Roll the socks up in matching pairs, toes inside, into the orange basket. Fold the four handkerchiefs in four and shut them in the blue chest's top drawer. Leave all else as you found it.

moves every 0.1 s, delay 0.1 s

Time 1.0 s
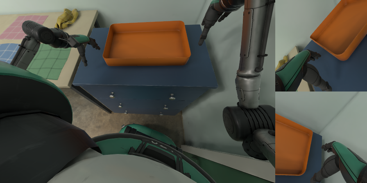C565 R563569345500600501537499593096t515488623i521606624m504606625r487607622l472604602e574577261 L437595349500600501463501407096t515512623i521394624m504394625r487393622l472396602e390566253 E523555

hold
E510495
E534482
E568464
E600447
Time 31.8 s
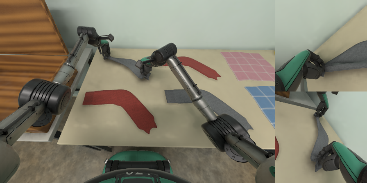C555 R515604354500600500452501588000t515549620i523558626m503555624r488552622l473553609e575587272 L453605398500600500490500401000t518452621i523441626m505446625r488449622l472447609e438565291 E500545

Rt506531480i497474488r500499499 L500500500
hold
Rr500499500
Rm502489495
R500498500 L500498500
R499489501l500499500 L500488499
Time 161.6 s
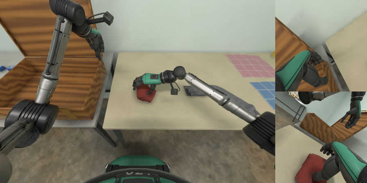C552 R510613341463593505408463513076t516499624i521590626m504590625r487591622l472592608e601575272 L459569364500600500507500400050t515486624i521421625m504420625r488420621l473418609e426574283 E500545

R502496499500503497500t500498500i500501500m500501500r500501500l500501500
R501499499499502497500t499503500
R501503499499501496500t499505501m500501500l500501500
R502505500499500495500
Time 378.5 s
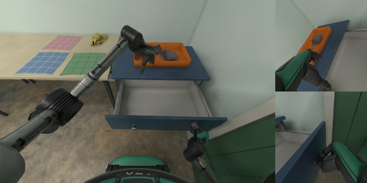C552 R588653301501575566600499500001t524541622i522549625m503564626r487555621l472551610e585590192 L517589364500600500442500419091t515506625i521400626m504400626r487399621l472401605e445571291 E500545

Rt495511494i498493497m501494498r500503500l498506501
Rt492488501i500514502m501506500r499512501l498519502
Rt491471502i500530501m501511499r500523501l500527500
Rt491468502i500528501m500516499r499519501
Rt492474501i500521499m500512500r501512500
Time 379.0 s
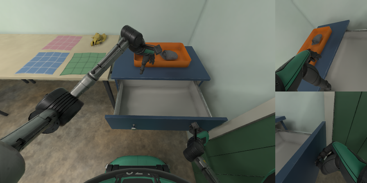C552 R588653301501575566600499500018t521531622i521560626m504569625r487567622l470569611e585590192 L517589364500600500442500419091t515506625i521400626m504400626r487399621l472401605e445571291 E500545

Rt497490500i500511498r501506499l501507499
Rt500500501i500504499
R500499500t501504501i501500500r500502500
Rt501504500i500498500
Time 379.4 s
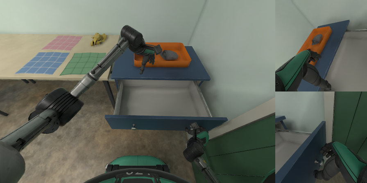C552 R588653301501575566600499500059t514508624i521583625m504580625r488580621l472582610e585590192 L517589364500600500442500419091t515506625i521400626m504400626r487399621l472401605e445571291 E500545

hold
Rt500502500i500499500
Ri500499500
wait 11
R499491490501500501500
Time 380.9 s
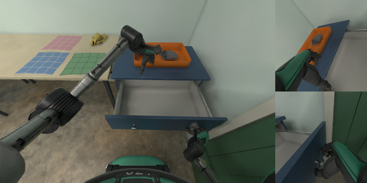C552 R588653301501575566600499500053t515513624i521581625m504580625r487581622l472583609e585590192 L517589364500600500442500419091t515506625i521400626m504400626r487399621l472401605e445571291 E500545

R498481480
R498476476
R499476480500498500500t500502500i500498500m500498500r500498500l500498500
R499474491497494499500t500506500i500497500e517481489
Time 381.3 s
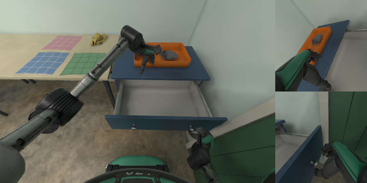C552 R587645293500574567600500500052t515513624i521581625m504580625r487581622l472583609e586584186 L517589364500600500442500419091t515506625i521400626m504400626r487399621l472401605e445571291 E500545

R498472503494489498500t500502500i500498500l500499500e524485499
R497471509493487498500t500506500i500497500m500498500e527487505
R498472510492487498500t500499500i501500500m500499500
R497471510492486498500i500501500
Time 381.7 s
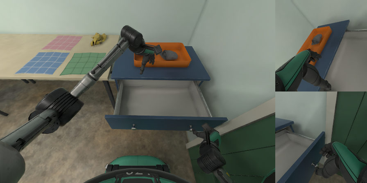C552 R586634294492580560599499516044t515518624i521577625m504578625r487579622l472581609e594577183 L517589364500600500442500419091t515506625i521400626m504400626r487399621l472401605e445571291 E500545

R497471510493486498500i500501500m500501500
R497478508495490499500e522489510
R499490504497495500500e512494507
Re504498502
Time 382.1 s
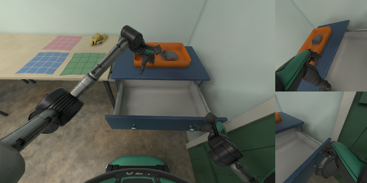C552 R585624297484585550595499532047t515516624i521578625m504578625r487579622l472581609e605573188 L517589364500600500442500419091t515506625i521400626m504400626r487399621l472401605e445571291 E500545

hold
hold
hold
R498494512498497499500t500498500i500502500m500502500r500502500l500502500 L493500499500498500500t500496500i500504500m500504500r500505500l500503502
R497488524496494498500 L485501497500497500500e485502498
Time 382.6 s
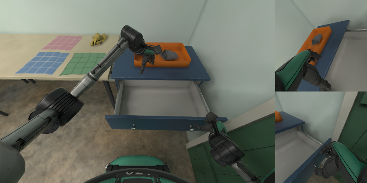C552 R585624297484585550595499533048t515516624i521578625m504578625r487579622l472581609e606572188 L517589364500600500442500419091t515506625i521400626m504400626r487399621l472401605e445571291 E500545

R496485530495493497500t500498500 L481503497500496500500i500503500m500504500r500505500e481502496
R496486529495493498500 L481503497500496500500t500501500i500499500m500500499
R496485529495493498500 L482502497500496500500t500491501i500504501m500502500
R496485529495493498500e510509539 L482502497500496500500t500499500i500501500l500499500
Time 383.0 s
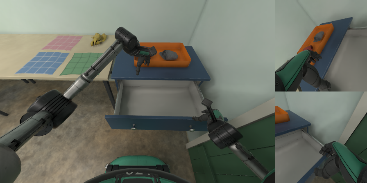C552 R583619307482589542591498541051t515514624i521580625m504580625r487581622l472583609e610577201 L510590363500600501446501416084t515503625i521403626m504404625r488405621l472404607e439572289 E500545

R496485529495493498500e509507540 L482502497500496500500t500496500i500501500m500502500l500500501
R495486528495493498500t500498500i500502500m500502500r500502500l501502500e506506538 L482503497499496500500t501485501i500507501m500505500r500504500l500504502
R488488523495490497500 L483503496499494501500t500499499i500501499r500505500l500503501
R481490518496487495500 L485503495500493500500t500498499i500505499m500509500r500510500l500506502
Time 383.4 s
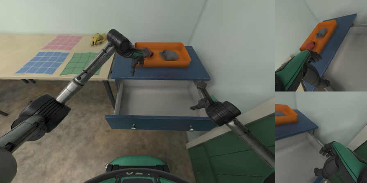C552 R581613319481592534586499551052t515513624i521581625m504581625r487581622l472584609e613581218 L503591362500600501451501413073t515495626i521407627m504407625r488406621l472405607e433574286 E500545

R477492515497485495500 L485503494500493500500t500498499i500506499m500505500r500505500l500509502
R476492515497484495500 L486503494500493500500t500499500i500509500m500505500r500505500l500507501
R475492515497485495500 L486504494500493501500t500498500i500504500m500504500r500503500
R475492515498485495500 L486504494500493500500t500496500i500501500m500502500
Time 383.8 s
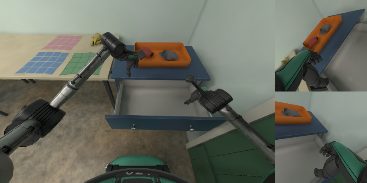C552 R572610326482595524574497568055t515512624i521582625m504582625r487583622l473585609e613582230 L496593360500600501461501408061t515491625i521415626m504415625r488414621l472415609e429576283 E500545

R475492515497485496500 L486504494500492500500t501479497i500509499m500505499
R475492515497485496500e494501527 L486504494499493500500t500499500i500501500m500501500
R476492515497485495500 L486504494499493500500i500499500
R476492515498485495500 L486504494500493500500
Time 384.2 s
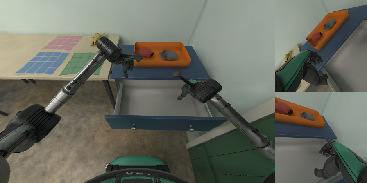C552 R562607332485597516557495582055t515512624i521582625m504582625r487583622l473585609e610584242 L490594357500600500471500404044t516479624i521422625m504419625r488417621l472415609e425578280 E500545

R475492515497485495500 L486503494500493500500m500499500
R475493515497485495500 L485504494500492501500
R475492515497485496500 L486503494500492501500
R476492515497485496500 L486504494500493500500
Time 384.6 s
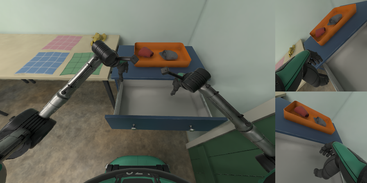C552 R551604338490599509537495593055t515512624i521582625m504582625r487583622l473585609e605584253 L484596354500600500481500402056t515489625i521418625m504418625r488417621l472415609e422580276 E500545

R476492515498485495500 L486503494500493500500
R475492515498485495500 L486504494499493500500
R475492515497485495500 L486504494500493500500
R477493514497486496500 L487504494500493500500
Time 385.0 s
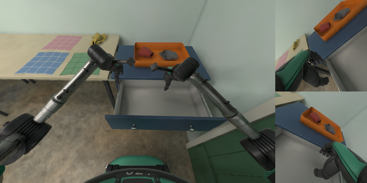C552 R541600344496600503515497599055t515512624i521582625m504582625r487583622l473585609e599583264 L478598352500600500492500400056t515489625i521418625m504418625r488417621l472415609e419581273 E500545

R485495508499491498500 L492502496
L497500499
R500499500500500500500
hold
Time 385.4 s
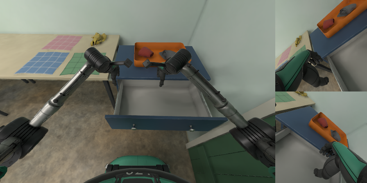C552 R535599348500600500501500600055t515512624i521582625m504582625r487583622l473585609e595582270 L475599350500600500498500400056t515489625i521418625m504418625r488417621l472415609e417582270 E500545

hold
hold
hold
B500502500
B501509500
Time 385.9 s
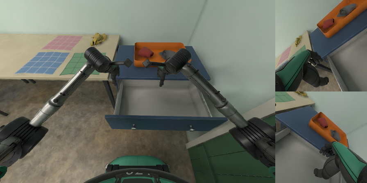C552 R535598348500600500502500600055t515512624i521582625m504582625r487583622l473585609e594582270 L475599350500600500498500400056t515489625i521418625m504418625r488417621l472415609e417582271 E500545

B502520500
R497500500 B503530501
B504539501
B505548501
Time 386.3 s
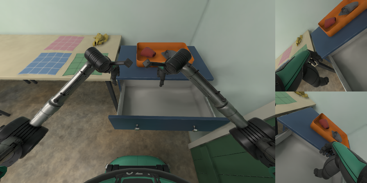C552 R534599348500600500502500600055t515512624i521582625m504582625r487583622l473585609e593582270 L475599350500600500498500400056t515489625i521418625m504418625r488417621l472415609e416582271 E500545

B506555501
B506560501
B507564501
B507566502
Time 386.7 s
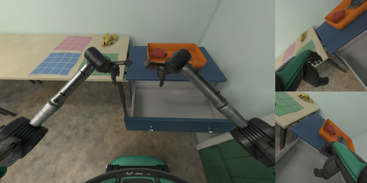C552 R535599348500600500502500600055t515512624i521582625m504582625r487583622l473585609e591582271 L475599351500600500498500400056t515489625i521418625m504418625r488417621l472415609e413582271 E500545

B507566502
B506565501
B506562501
B506557501
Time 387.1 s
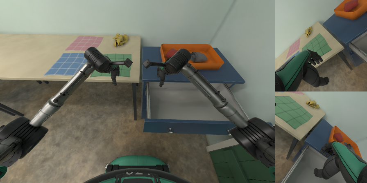C552 R535599348500600500502500600055t515512624i521582625m504582625r487583622l473585609e591582271 L475599350500600500498500400056t515489625i521418625m504418625r488417621l472415609e414582271 E500545

B506550501
B504542501
B503533501
B502524501
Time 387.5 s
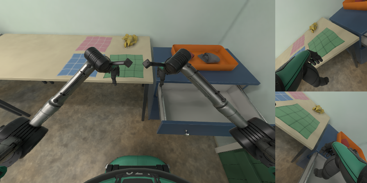C552 R535599348501600500502500600055t515512624i521582625m504582625r487583622l473585609e595582270 L475599350500600500498500400056t515489625i521418625m504418625r488417621l472415609e418582270 E500545

B502513500
B502504500
B505501500
B510503500
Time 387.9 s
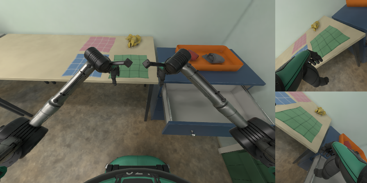C552 R535598348501600500502500600055t515512624i521582625m504582625r487583622l473585609e595582271 L475599351501600500498500400056t515489625i521418625m504418625r488417621l472415609e418582271 E500545

B516505500
B521506500
B526507500
B530508500
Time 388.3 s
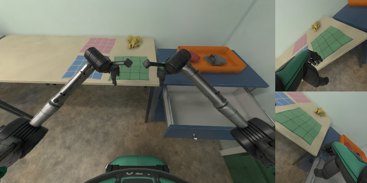C552 R535598348500600501502499600055t515512624i521582625m504582625r487583622l473585609e594582272 L475599351500600501498501400056t515489625i521418625m504418625r488417621l472415609e417582272 E500545

B534509500
B537510500
B539511500
B540512500
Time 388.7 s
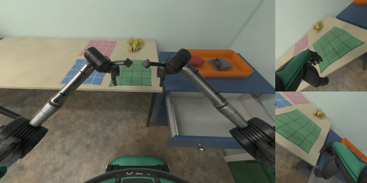C552 R535599348500600500502500600055t515512624i521582625m504582625r487583622l473585609e594582271 L475599351500600500498500400056t515489625i521418625m504418625r488417621l472415609e417582271 E500545

B541512500
B542512500
B541511500
B539511499
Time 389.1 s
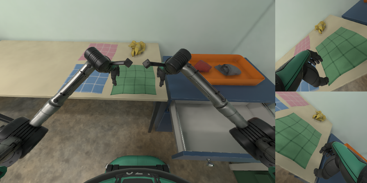C552 R535599348500600500502500600055t515512624i521582625m504582625r487583622l473585609e594582270 L475599351500600500498500400056t515489625i521418625m504418625r488417621l472415609e417582271 E500545

B536510500
B533510500
B529508500
B525507500
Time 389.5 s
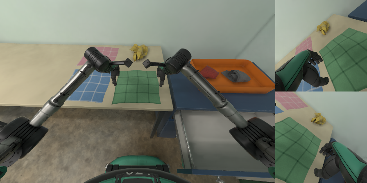C552 R535599348500600500502500600055t515512624i521582625m504582625r487583622l473585609e594582270 L475599350500600500498500400056t515489625i521418625m504418625r488417621l472415609e417582270 E500545

B521506500
B516505500
B509502500
B504501500
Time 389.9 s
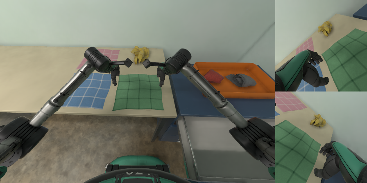C552 R535599348500600500502500600055t515512624i521582625m504582625r487583622l473585609e594582271 L475599350500600500498500400056t515489625i521418625m504418625r488417621l472415609e417582271 E500545

hold
hold
hold
hold
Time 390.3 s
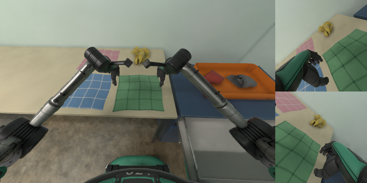C552 R535599348500600500502500600055t515512624i521582625m504582625r487583622l473585609e594582271 L475599351500600500498500400056t515489625i521418625m504418625r488417621l472415609e417582271 E500545

R501509501 L502509500
R502518502 L504519500
R503523503500499500500 L505524499500499500500
R503523503 L504523500
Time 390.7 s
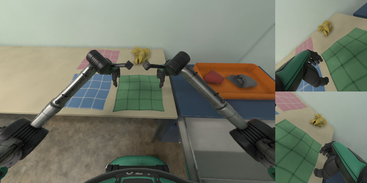C552 R535602348500600500502500600055t515512624i521582625m504582625r487583622l473585609e595583269 L476603351500600500498500400056t515489625i521418625m504418625r488417621l472415609e417583270 E500545

R502523503 L504523500
R502522503500499500500 L504523500500499500500
R502522503 L504524500
R502521502 L504522500
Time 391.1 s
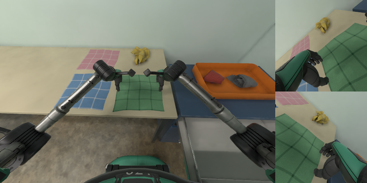C552 R536612350500600500500500600055t515512624i521582625m504582625r487583622l473585609e595584266 L477613351500600500500500400056t515489625i521418625m504418625r488417621l472415609e419586267 E500545

R501513501 L503513500
hold
R500500500 L500500499
hold
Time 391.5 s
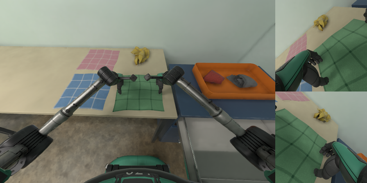C552 R537618351500600500500500600055t515512624i521582625m504582625r487583622l473585609e595586265 L479619351500600500500500400056t515489625i521418625m504418625r488417621l472415609e420587266 E500545

hold
R500501500 L500501500
R500502500 L500502500
R500502500 L500502500
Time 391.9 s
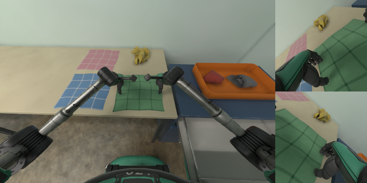C552 R536618351500600500500500600055t515512624i521582625m504582625r487583622l473585609e595586265 L478619351500600500500500400056t515489625i521418625m504418625r488417621l472415609e420587266 E500545

R500502500 L500502500
R500503500 L500502500
R500503499 L500502500
R500502500 L500502500
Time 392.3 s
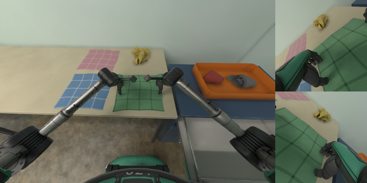C552 R536620351500600500500500600055t515512624i521582625m504582625r487583622l473585609e595586264 L478620351500600500500500400056t515489625i521418625m504418625r488417621l472415609e420588265 E500545

R500502500 L500503500
R500502500 L500503500
R500503499 L500502499
R500503500 L500502499
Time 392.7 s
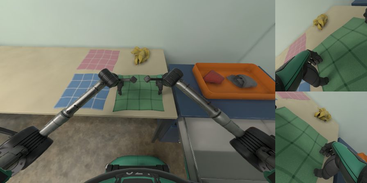C552 R536621351500600500500500600055t515512624i521582625m504582625r487583622l473585609e594586264 L479621351500600500500500400056t515489625i521418625m504418625r488417621l472415609e420588265 E500545

R500503500 L500503500
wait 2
Ri500501500 Lt500500499
R501503499
hold
Rt501499500
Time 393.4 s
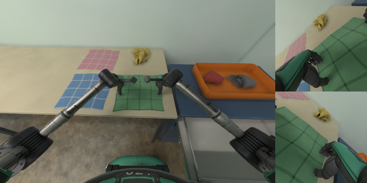C552 R536621351500600501500499600055t515512624i521582625m504582625r487583622l473585609e595586264 L479621351500600501500501400056t515489624i521418625m504418625r488417621l472415609e420588265 E500545

R500503500
hold
Rt500499501
Rm500501501 Li500499500
Rt500501500i500498500m500498501r500498500l500498500 Lt500497501i500502500m500502501r500503500l500502500
Rt501507499i500496500m500499500r500494500l500494500 L500503499t500494500i500503500m500501500r500506500l500506500
Rt501516498i500492500m500496500 Lt500498500i500502500m500502500r500502500l500502500
Rt501522496i500489499m500494499r500495500l500495500 Lt500494500i500503500m500502500r500504500l500504500
